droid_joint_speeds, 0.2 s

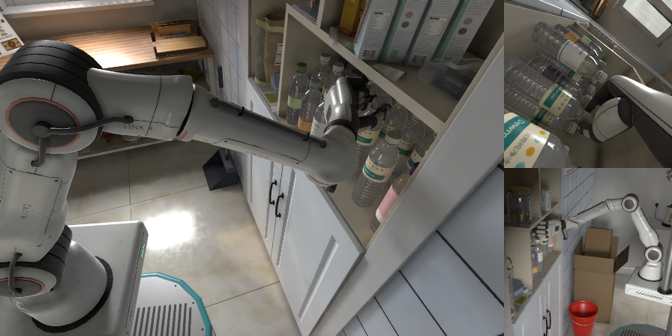R joints -7 25 96 -51 -66 -18, 806 287 225, 93 35 -4, -35 93 0, 11, tips 23 44 176, 22 89 178, 9 63 90, -14 60 80, -31 59 72. Torso joints 479. Base. Camera 440 -268 613, 7 68 -73, 100 -10 1

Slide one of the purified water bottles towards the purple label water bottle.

[0.00, 0.02, 0.02, 0.03, -0.01, -0.04, 1.00, 0.000, 0.000, 0.000, 0.000, 0.000, 0.000, 0.000, 0.000, 0.000, 0.000, 0.000, 0.000, 0.000, 0.000, 0.000, 0.000, 0.000, 0.000, 0.00]
